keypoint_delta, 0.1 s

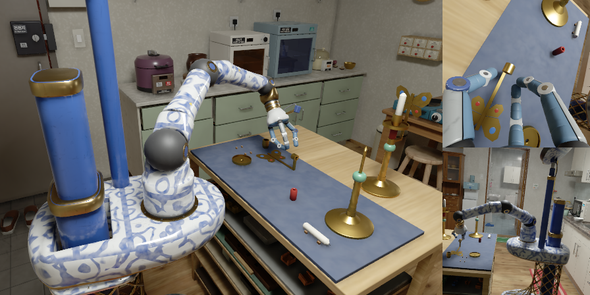R 259 522 1131, 31 78 -53, -86 0 -51, 26, tips 0 -45 147, 7 5 147, -8 4 147. Base. Camera 1410, 1 43 90, 100 -2 0

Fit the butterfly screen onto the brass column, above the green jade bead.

R510522486496501497503501502t500500500i500500500m501500500 B500500500
